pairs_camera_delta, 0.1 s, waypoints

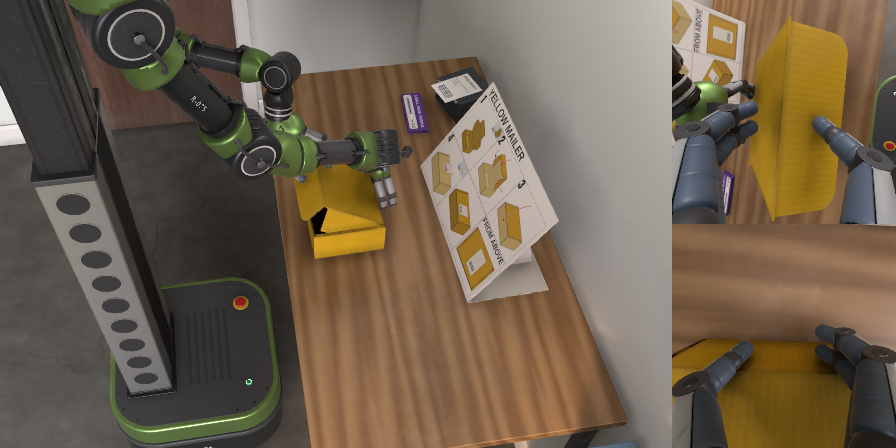R 107 -79 1814, 14 59 80, 31 74 -60, 65, tips 0 -42 145, 12 40 147, -12 40 147. L -49 -127 1714, 57 72 40, -82 46 34, 57, tips 0 39 146, 12 -35 147, -12 -35 147. Base. Camera 1445, 0 -62 -79

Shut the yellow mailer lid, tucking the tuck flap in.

R: position x=-2 y=+1 z=+1 rotation rx=-0.2 ry=-0.3 rz=-0.4 grip=+1 thumb thumb_x=+0 thumb_y=+0 thumb_z=+0 index index_x=+0 index_y=+0 index_z=+0 middle middle_x=+0 middle_y=+0 middle_z=+0 | L: position x=+20 y=+13 z=+22 rotation rx=-1.1 ry=-4.7 rz=+3.7 grip=-1 thumb thumb_x=+0 thumb_y=-2 thumb_z=+0 index index_x=+0 index_y=+0 index_z=+0 middle middle_x=+0 middle_y=+0 middle_z=+0 | base forward=+0 left=+0 turn_left=+0.0
